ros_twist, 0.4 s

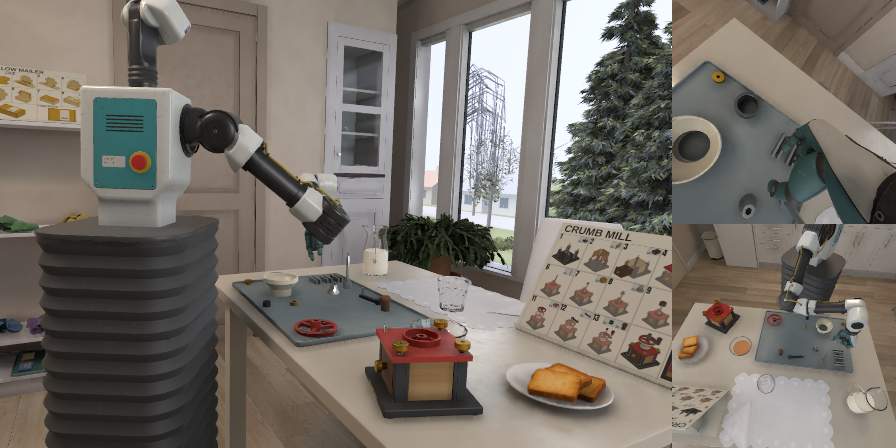R 368 -399 860, -41 -17 -90, 80 41 -44, 30, tips 15 16 125, 15 78 126, 6 44 74, -10 40 66, -21 39 60. Base. Camera -1113 -487 1143, 99 2 -12, 2 -100 3

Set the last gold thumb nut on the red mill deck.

twist: {linear: {x: -0.007, y: 0.092, z: -0.016}, angular: {x: 0.17, y: -0.12, z: 0.67}}
gripper: {position: 0.030}
thumb: {thumb_x: 0.000, thumb_y: 0.000, thumb_z: 0.000}
index: {index_x: 0.000, index_y: 0.000, index_z: 0.000}
middle: {middle_x: 0.000, middle_y: 0.000, middle_z: 0.000}
ring: {ring_x: 0.000, ring_y: 0.000, ring_z: 0.000}
little: {little_x: 0.000, little_y: 0.000, little_z: 0.000}
cmd_vel: {linear: {x: 0.000, y: 0.000}, angular: {z: 0.000}}
